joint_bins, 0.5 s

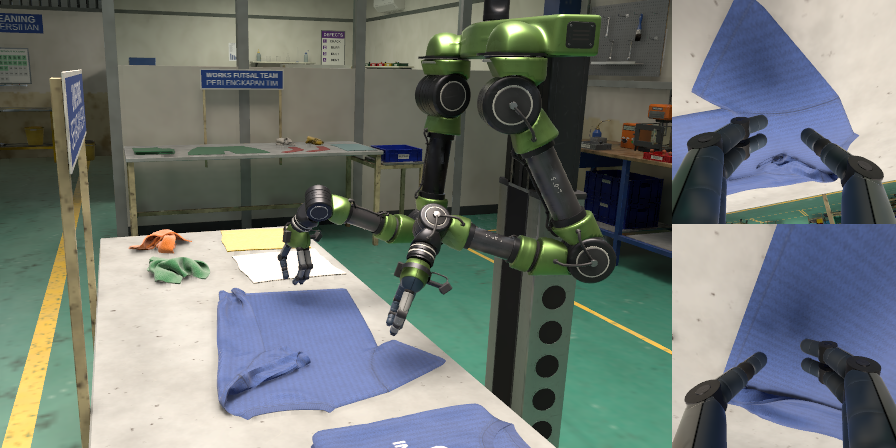R joints -11 -2 114 -35 -87 -117, 499 -198 872, 12 5 -99, -57 82 -3, 36, tips 0 -27 146, 12 26 147, -12 26 146. L joints -15 -37 142 -45 -86 -90, 315 252 904, 33 0 -95, 27 96 10, 36, tips 0 27 145, 12 -26 147, -12 -26 147. Torso joints 633. Base. Camera 649 1519 1441, -15 -96 -23, -99 15 1

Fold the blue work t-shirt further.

137 93 161 153 153 73 73 128 128 128 128 128 128 128 128 128 132 112 130 150 159 67 73 128 128 128 128 128 128 128 128 128 128 128 128 128
